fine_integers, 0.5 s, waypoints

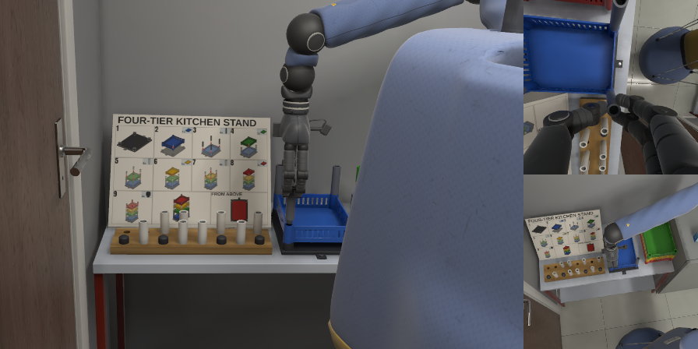R 655 -67 165, -6 3 -100, -91 40 6, 6, tips 0 -15 175, 15 16 177, -15 12 177. Camera -477 667 641, 82 -47 -31, -49 -87 5
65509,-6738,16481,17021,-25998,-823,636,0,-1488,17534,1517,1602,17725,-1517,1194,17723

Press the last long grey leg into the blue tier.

65629,-6651,15229,17015,-25995,-797,0,0,1129,16222,1517,-880,16536,-1517,-697,16888
